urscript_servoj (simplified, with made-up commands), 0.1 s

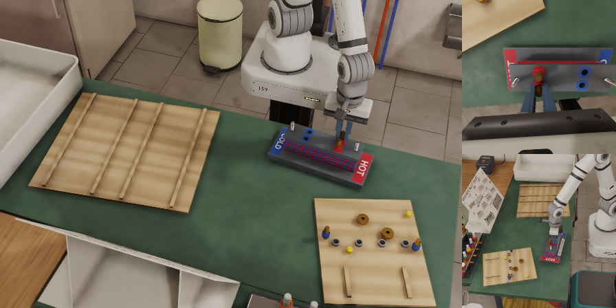R joints -36 15 128 1 37 37, 380 234 108, 0 1 -100, -3 -100 -1, 11. Torso joints 536. Base. Camera 1456 284 1156, -64 -22 -74, -32 95 0
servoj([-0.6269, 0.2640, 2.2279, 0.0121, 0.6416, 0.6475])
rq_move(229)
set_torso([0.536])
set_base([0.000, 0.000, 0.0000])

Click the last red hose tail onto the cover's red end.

servoj([-0.6266, 0.2710, 2.2297, 0.0062, 0.6345, 0.6515])
rq_move(255)
